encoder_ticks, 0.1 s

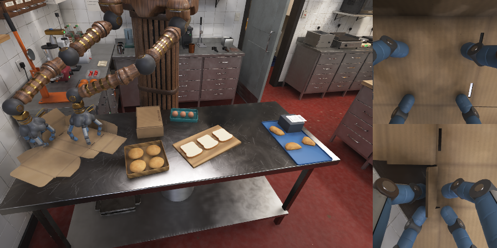R joints 14 71 -86 15 80 -88 -40, 826 -334 913, -26 -3 -96, 71 67 -22, 35, tips 0 -27 179, 27 0 179, 0 27 179, -27 0 178. L joints -1 76 -106 63 84 -69 18, 705 -142 901, 0 -1 -100, -66 75 -1, 109, tips 0 64 179, 65 1 179, 0 -65 179, -65 1 179. Torso joints 476. Base. Camera 1481 674 1723, -78 -19 -59, -26 96 4
2202,2861,1066,2221,2960,1045,1597,35,0,-27,179,27,0,179,0,27,179,-27,0,178,2040,2913,840,2761,3007,1263,2251,109,0,64,179,65,1,179,0,-65,179,-65,1,179,476,0,0,2048

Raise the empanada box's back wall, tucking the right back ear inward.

2178,2863,1069,2174,2965,1050,1573,34,0,-26,179,26,0,179,0,26,179,-26,0,179,2030,2898,834,2738,3004,1273,2242,114,0,65,178,62,-4,180,-1,-69,179,-66,-5,181,474,0,0,2048
